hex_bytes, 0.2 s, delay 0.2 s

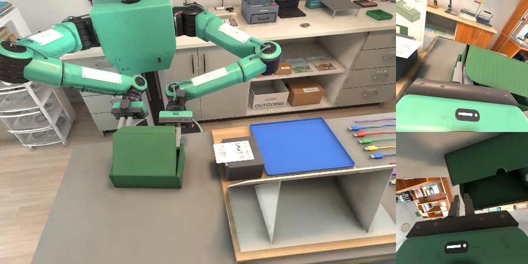R -283 554 554, -9 25 -96, 99 -8 -11, 12. L -100 559 499, 3 24 -97, -99 -9 -5, 2. Base. Camera 659, -4 71 70, 100 5 0

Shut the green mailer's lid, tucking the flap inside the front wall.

6BF74979869C9B1659B5B800806801800800800F6E800800800
